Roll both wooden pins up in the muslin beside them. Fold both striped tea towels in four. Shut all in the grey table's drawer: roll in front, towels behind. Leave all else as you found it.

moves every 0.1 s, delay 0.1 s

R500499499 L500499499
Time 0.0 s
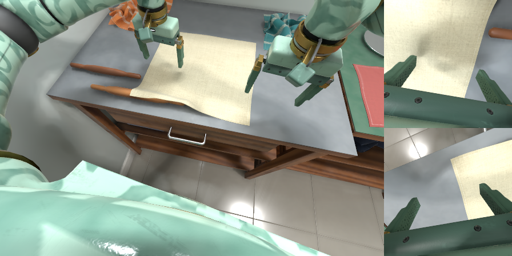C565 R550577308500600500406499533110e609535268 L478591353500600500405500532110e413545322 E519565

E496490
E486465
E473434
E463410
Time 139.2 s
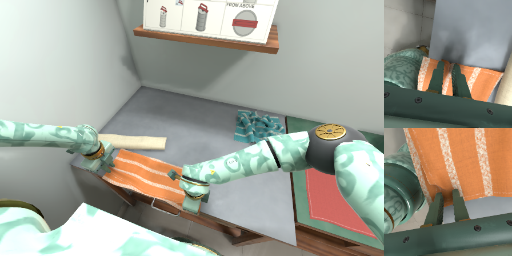C550 R503651289500600500531500595018e565558288 L414652322500600500531500595016e375546288 E518550

R500501499500500500524 L500502499500500500532
L500502498
R500501498 L499502497
hold
hold
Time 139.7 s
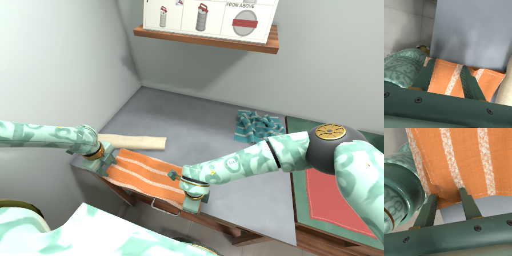C550 R503651289500600500531500595042e565558288 L414652321501600500531499595048e375546287 E518550

hold
R500496499 L499498498
R500491499 L500492498
R500483500 L501484500
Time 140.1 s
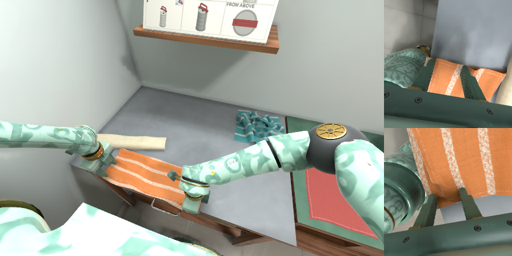C550 R503650289500600500531500595042e565558287 L414651320500600500531500595048e375545287 E518550

R501478500 L501478500
R502475500499500501500 L501475500
R502474500 L502475500499500500500
R505474502500500500500 L506475501
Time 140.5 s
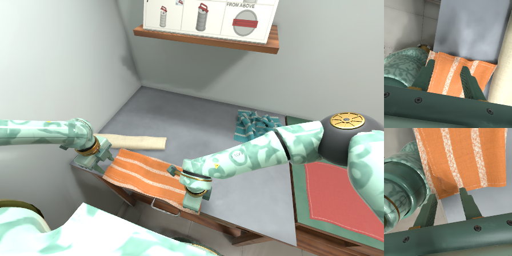C550 R504641289500600499531501595042e567552289 L414642321500600500531500595048e373543282 E518550

R510475504 L510475503500500499500
R517475506 L516474506
R524474508501500499500 L522474508501500498500
R531472510502500499500 L530472510501500497500
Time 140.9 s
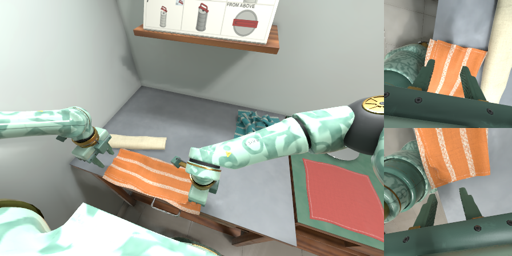C550 R509631291500600500531500595042e573544289 L419632323502600500531499595048e371542280 E518550

R536471512 L534471511502500496500
R540471514502500499500 L538471513502500496500
R542472515502500499500 L541472514502500496500
R544472516502500499500 L544472514502500495500
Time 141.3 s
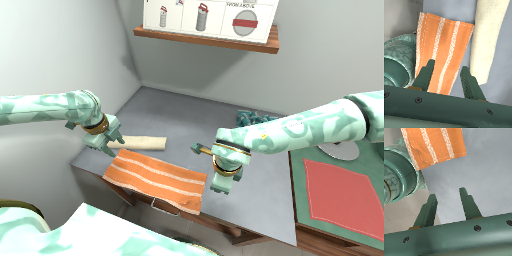C550 R524619296501600504531496595042e586533285 L434620328507600503531495595048e374541285 E518550

R545473516502500499500 L545472514502500495500
R545474516502500499500 L545473514502500495500
R544476516502500499500 L545475514502500496500e522491530
R541478516502500499500 L543478512502500496500
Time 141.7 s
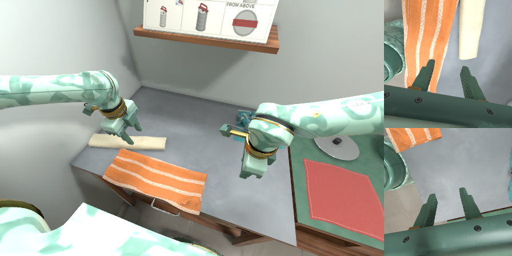C550 R543608303502600507531493595042e601523276 L452609334514599506530490595048e381540297 E518550

R538480515502500499500 L542480511503500496500
R535482515502500498500 L541481509503499497500
R535483515502500498500 L542482508502499497500
R536483516503500499500 L545483508502500497500
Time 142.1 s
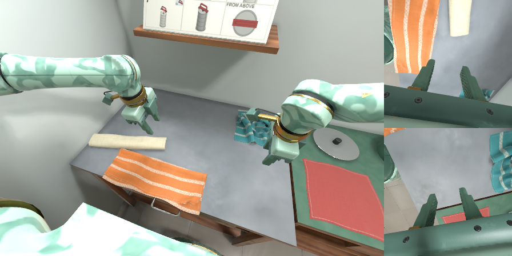C550 R558600310503599510531490595042e611517266 L470601338518598509529486595048e391536308 E518550

R537483517503500499500 L549483508503500497500
R538484519503500499500 L551483507503500497500
R538484519502500499500 L552483507503499497500
R537485518502500499500 L552484507503499497500e544489519
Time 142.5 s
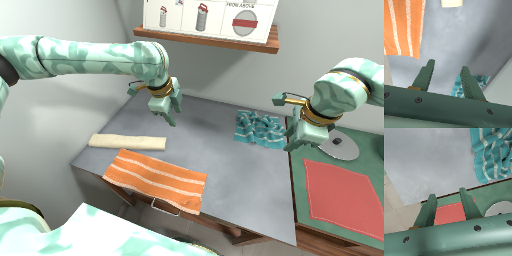C550 R574593317504599514530486594042e617515259 L491594342522597512528482594048e406533318 E518550

R535485518503501499500 L550485506503500497500e543488515
R533487517503501499500 L547487505502500497500
R529488515502500499500 L543487505502499497500
R525491512502500499500 L537490504502499498500
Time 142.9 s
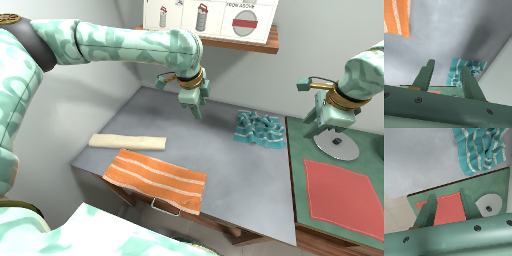C550 R589587325505598517531482593042e620514254 L511588344525596515526478594048e424529325 E518550

R521492511 L530492504502500498500
R515494508 L521494502
R508495505501500499500 L513496501501500499500
R503497502 L506498500
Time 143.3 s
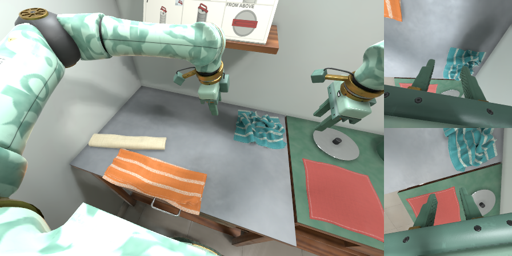C550 R597584329506598518531481593042e621514253 L523585345527595517526476594048e436527327 E518550

L502499500
hold
hold
B500499500
B500492500
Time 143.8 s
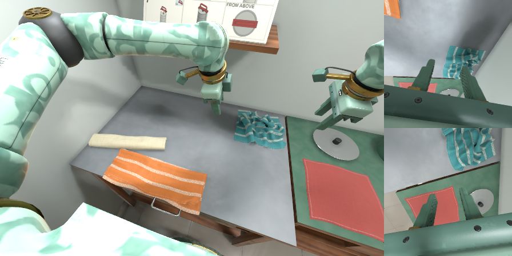C550 R597584329506598519531480593042e621514253 L524585346527595517525476594048e437527327 E518550

B500480501
B500470501
B500467501
B500474500
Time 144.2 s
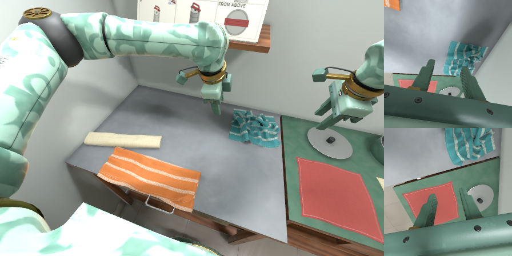C550 R597584329506598519531480593042e619514254 L524585346527595517525476594048e436527328 E518550

B500487500
hold
hold
hold
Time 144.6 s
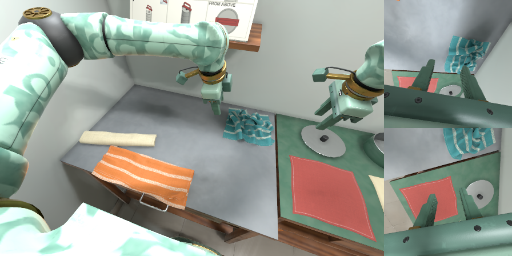C550 R597584329506598519530480593042e621514253 L524585346527595517525476594048e438527327 E518550

hold
hold
hold
hold
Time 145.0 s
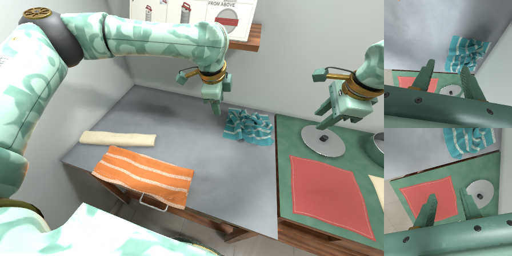C550 R597584329506598519531480593042e621514253 L524585346527595517525476594048e437527327 E518550

hold
hold
R500501500 L500501500
R499505500e502508501 L499505500e500508502
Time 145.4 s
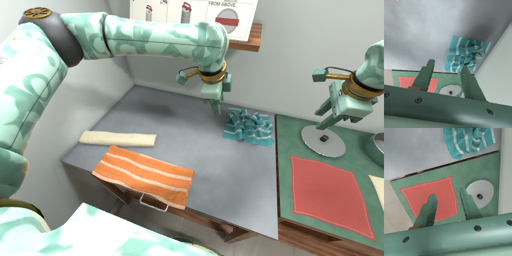C550 R597584329506598519531480593042e621514253 L524585346527595517525476594048e437527327 E518550

R500511500e504516501 L500511500e500516503
R501518500e505522501 L500517500e500522505
R500522500e505525502 L501521500e500524506
R500526499e506530503 L499527500e500529507
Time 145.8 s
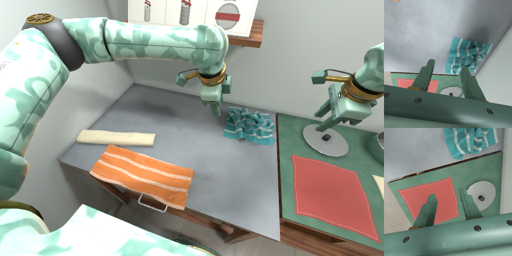C550 R597585328506598519531480593042e621514252 L524586344527595517525476594048e437528327 E518550

R500527500e507531503 L499528500e500530507
R500525500499500500500e506528503 L500525500e500527507
R500524499e506527503 L500523500499500500500e501526507
R500522500e506526503 L500522500e500525507
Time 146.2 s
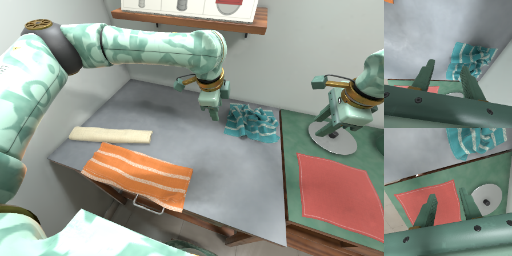C550 R596586324506598518531481593042e623517249 L522587341527595517525476594048e435530326 E518550

R499523500e506526502 L500523499e500524507
R499522500e506526503 L500522499e500523507
R500521499e506525502 L500521499e500523507
R500519499e506523502 L500519500e500522507
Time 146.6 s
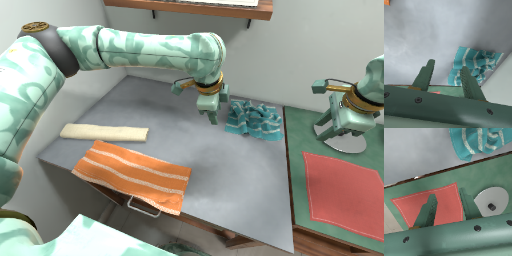C550 R594586320506598518531481593042e624518247 L521587337527595516525477594048e434531325 E518550

R500520499e506523502 L499520500e500522507
R500521500e506525503 L499521500e500522507
R500520500e506524503 L500520500e501521507
R499519500e506523503 L500519499e501520507
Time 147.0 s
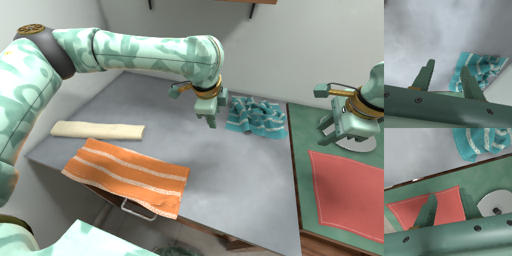C550 R593586316506598518531481593042e625520244 L520587333527595516525477594048e433531324 E518550

R499518499e506523502 L500518499e501520508
R500519499e507525502 L500519499e501521508
R500520499e507527502 L500521500e501522508
R500518500e506525503 L500518500501500500500e501520508
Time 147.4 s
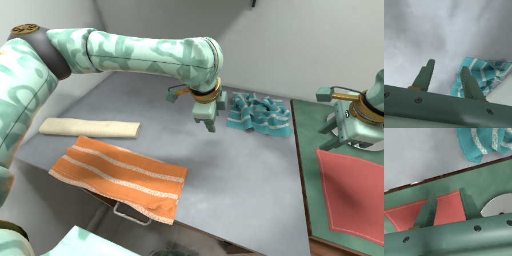C550 R592585312506598518531481593042e626521240 L519586328527595516525477594048e431531323 E518550

R499517499e506525503 L499517499e501519508
R500515499501500500500e506524502 L499515499e501518508
R500511499e506522501 L499511499e501514507
Re504516501
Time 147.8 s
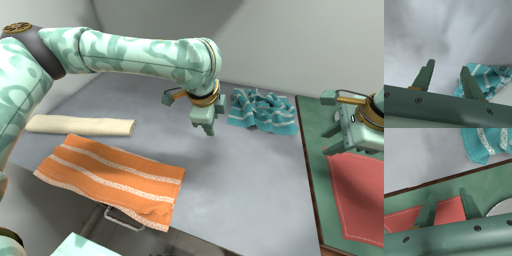C550 R590584307506598519531480593042e627522237 L517584324527595517525476594048e430530321 E518550

R499500499
L500499499501500500500
hold
hold
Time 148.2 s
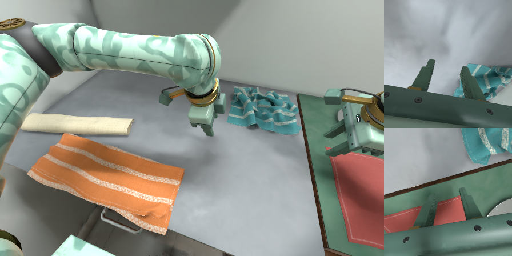C550 R590582306506598519531480593042e628524236 L516583322527595518525475594048e430530322 E518550

hold
R499500501500499500488 L502501501499500501482
R499501504499499500500 L504501503
R498502509498498500500 L508502506498501503500
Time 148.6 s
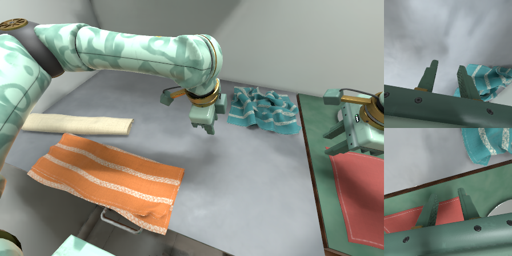C550 R589582307506598519530480593030e628524236 L517583323526595517525476594030e430530322 E518550

R497503512497497500500 L511503509497501504500
R496503515497495501500 L515504512497501505500
R495504517496495501500 L517505514497500506500
R494504520496494501500 L519506515496500506500
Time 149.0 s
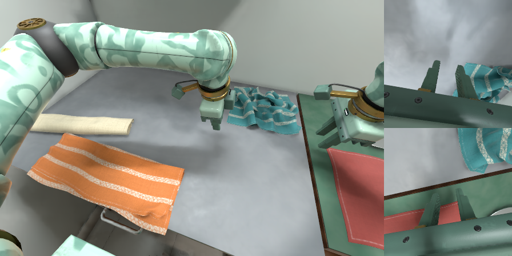C550 R588583312504599515525485596030e625524242 L522585327520597513528481594030e437530322 E518550

R494505521495494501500 L520506517496501506500
R494505522495494501500 L520505517496501506500
R494505522495494501500 L520505517496501507500
R495504520496494501500 L519505516496501506500
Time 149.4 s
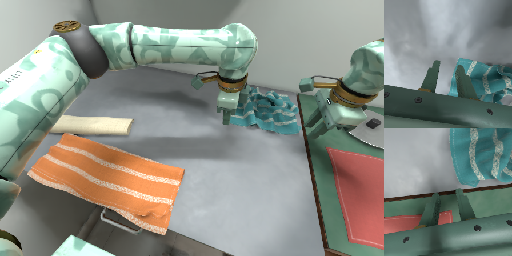C550 R586586321502600507517492598030e619524251 L530587334511599506530491595030e450530322 E518550

R495504518497495501500 L518505515496501506500
R496503516497495501500 L516503513497500505500
R496502514497496500500 L514503510498500504500
R497501510498497500500 L509502508499500503500
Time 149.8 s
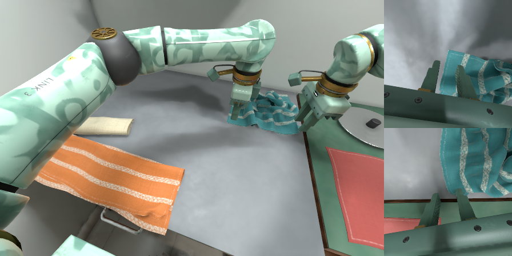C550 R584587329500600502509498600030e612525260 L537589340502600500531499595030e466532319 E518550

R498501506499498500500 L506501505
R499500503 L503500502
L501500500500500500500
hold
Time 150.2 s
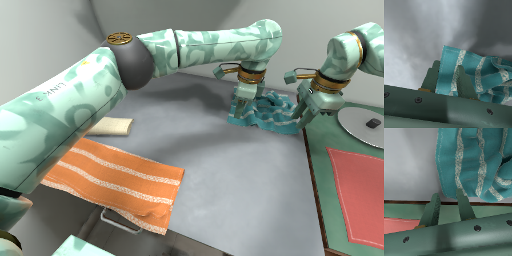C550 R583588331500600500507500600030e609525264 L540590342500600499531501595030e472533316 E518550

hold
R500503500 L501502500
R499506500500501500500 L501505501501499500500
R498511501 L502508502501498500500
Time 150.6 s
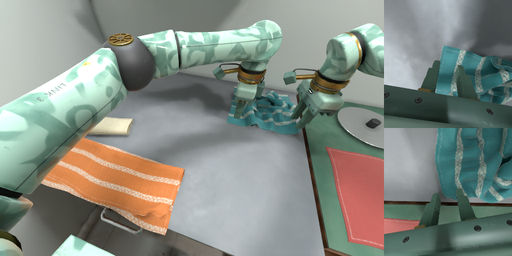C550 R583589331500600500507500600030e609525264 L540591342500600499531501595030e472533316 E518550

R497513502500501500500 L503510502501498500500
R497514502500502500500 L502511502501498500500
R498513501 L501511501
R499510500 L501509501
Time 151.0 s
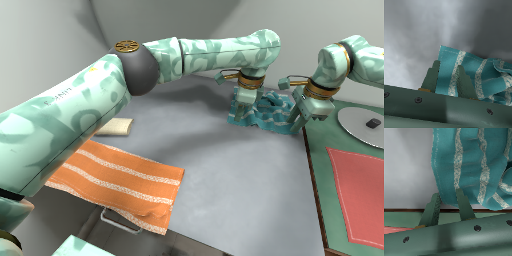C550 R582594332500600500510500600030e608528265 L541595343500600500528500596030e474536316 E518550

R499507500501500500500 L501507500
R499506499 L500506499
R500506499 L499506499
R500504499 L499504499
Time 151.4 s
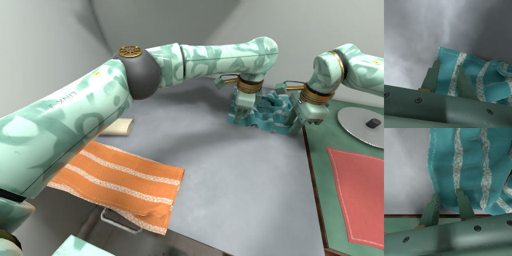C550 R582598332500600500510500600030e608531265 L541599344500600501528500596030e475538315 E518550

R500502500 L500502500
L500501500
hold
R500501499
hold
R500501500500500500497 L500500499500500500497
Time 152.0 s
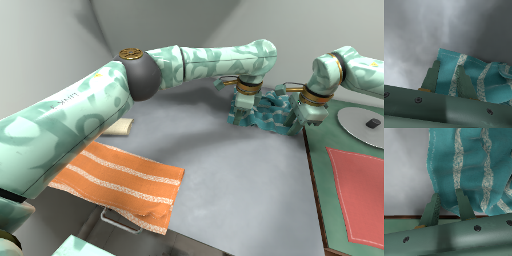C550 R582599332500600500510500600030e608531265 L541600344500600501528499596030e475539316 E518550

hold
R499501499500500500497 L500500500500500500497
hold
R500501500500500500497 L500500500500500500497
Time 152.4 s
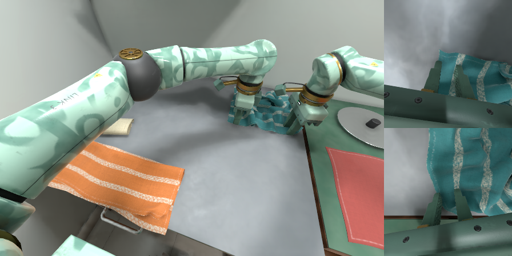C550 R582599332500600500510500600024e608531265 L541600344500600500528500596024e475539316 E518550

hold
R500501500500500500497 L500500500500500500497
hold
R500501499500500500497 L500500499500500500497
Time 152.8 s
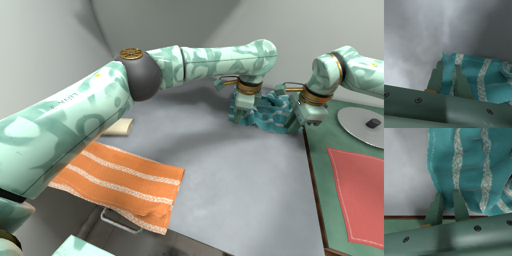C550 R582599332500600500510500600019e608531266 L541600344500600500528500596019e475539316 E518550

hold
R500501500500500500497 L500500500500500500497
hold
R500501500500500500497 L500501500500500500497
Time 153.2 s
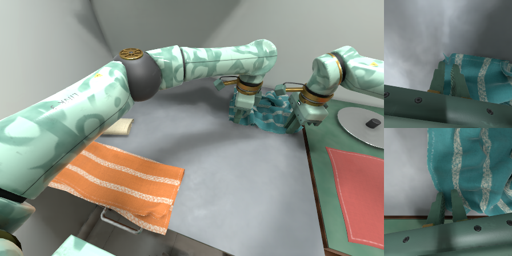C550 R582599332500600500510500600013e608531265 L541600344500600500528500596013e475539316 E518550

hold
R500501499500500500497 L500500500500500500497
hold
R500501500500500500497 L500501500500500500497
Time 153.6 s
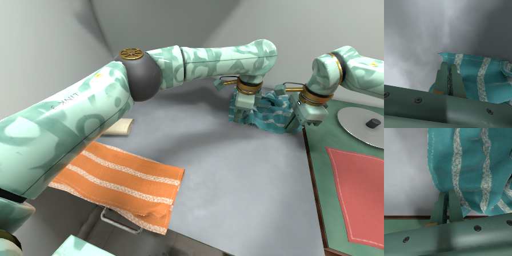C550 R582599332500600500510500600006e608531265 L541600344500600500528500596005e475539315 E518550

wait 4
L500501499500500500507
hold
hold
hold
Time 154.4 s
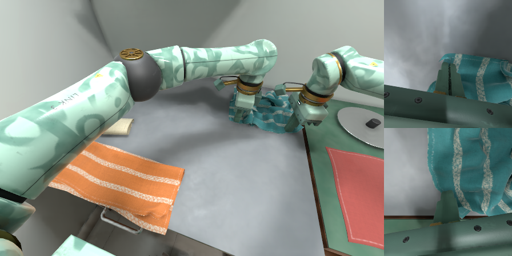C550 R582599332500600500510500600000e608531266 L541600344500600500528500596002e475539315 E518550

hold
hold
R500501499
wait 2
R500497500
R500493501
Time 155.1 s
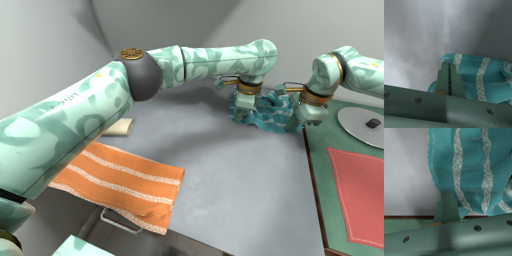C550 R582599332500600500510500600000e608531265 L541600344500600500528500596002e475539315 E518550

R500489502
R500489502
R500493501
hold
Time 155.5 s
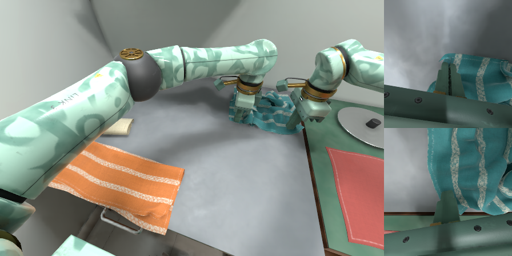C550 R582595333500600500510500600000e608529266 L541600344500600500528500596002e475539315 E518550

R500499500
hold
R500499500500500500540
R500499501500500500540
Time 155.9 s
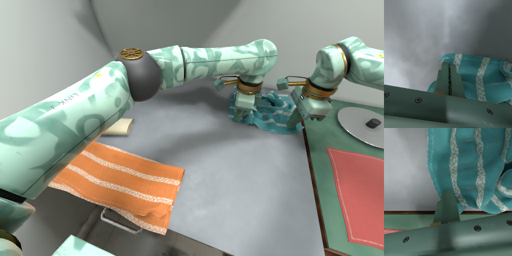C550 R582595333500600500510500600000e608529266 L541600344500600500528500596002e475539315 E518550

R500500502500500500530
R501500503
R501500503
hold
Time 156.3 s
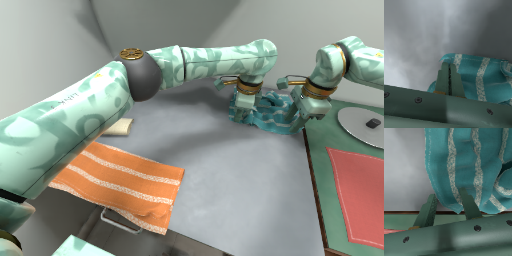C550 R582595334500600500510500600042e607529266 L541600344500600500528500596002e475539315 E518550

hold
hold
R497501500500497500500
R494503501500495500500
R492505501500494500500
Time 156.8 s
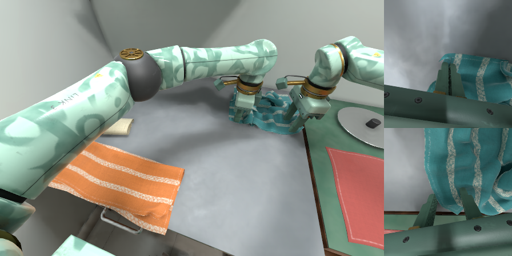C550 R582595335500600500507500600042e606529267 L541600344500600500528500596002e475539315 E518550

R492507501500494500500
R495507500500496500500
R498506500500498500500
R500504500
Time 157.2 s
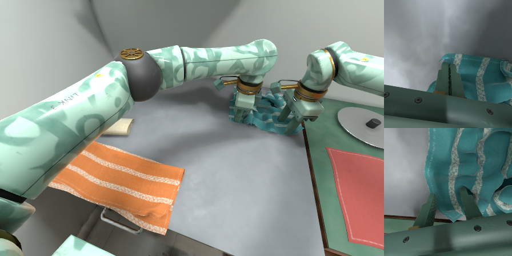C550 R579598335500600500500500600042e605531268 L541600344500600500528500596002e475539315 E518550

R500503500
hold
hold
R500502499500500500497
hold
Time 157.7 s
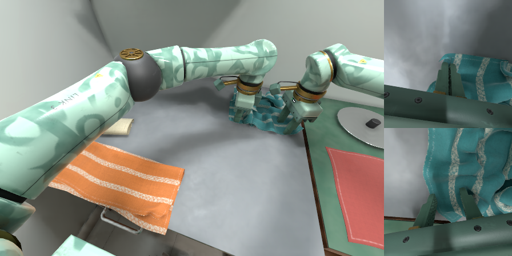C550 R579599335500600500500500600042e605531268 L541600344500600500528500596002e475539315 E518550

R500502499500500500497
hold
R500502500499500500497
hold
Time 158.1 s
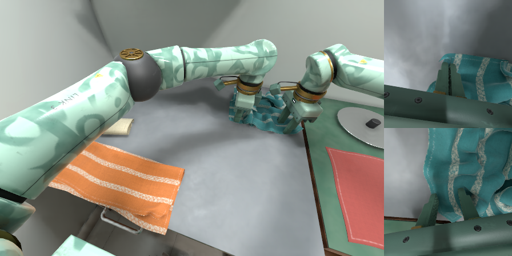C550 R579599335500600500500500600034e605531268 L541600344500600500528500596002e475539315 E518550

R500502500500500500497
R500502499
R500502499500500500497
hold
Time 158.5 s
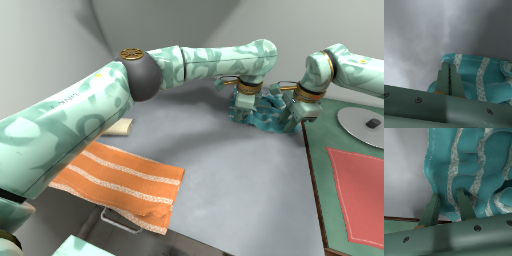C550 R579599335500600500500500600028e605531268 L541600344500600500528500596002e475539315 E518550

R500502499500500500497
hold
R500502499500501500497
hold
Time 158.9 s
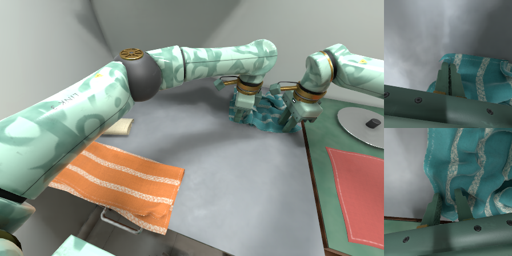C550 R579599335500600500500500600023e605531268 L541600344500600500528500596002e475539315 E518550

R500502500499500500497
hold
R500502500500500500497
hold
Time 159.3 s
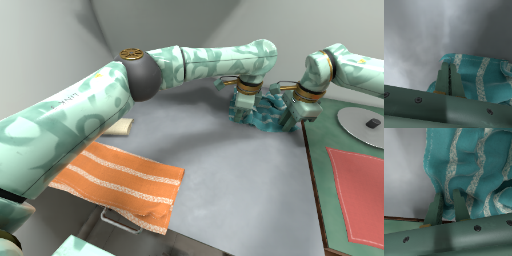C550 R579599335500600500500500600017e605531269 L541600344500600500528500596002e475539315 E518550

R500502499500500500497
hold
R500502499500500500497
hold
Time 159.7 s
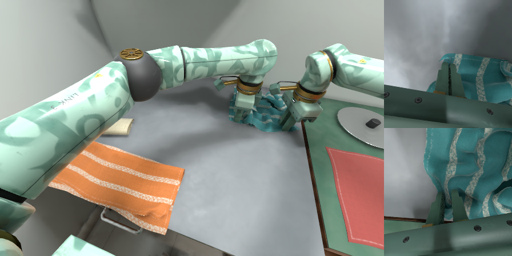C550 R579599335500600500500500600012e605531268 L541600344500600500528500596002e475539315 E518550

R500502499500500500497
hold
R500502500500500500497
hold
